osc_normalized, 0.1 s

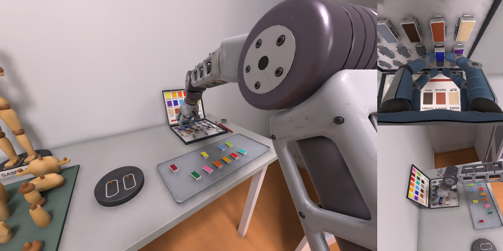R 888 432 36, 30 31 -90, -73 69 -1, 16, tips 18 -16 147, 18 16 147, -18 11 145, -18 -11 145. Base. Head 18 24. Camera 300 219 303, 87 29 -40, 31 -95 0

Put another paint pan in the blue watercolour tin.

[0.001, 0.002, -0.010, 0.000, 0.000, 0.000, 0.76, 0.000, -0.013, 0.000, 0.000, 0.007, -0.006, 0.000, 0.000, 0.000, 0.000, 0.008, 0.000, 0.000, 0.000, 0.000, 0.000, 0.000]
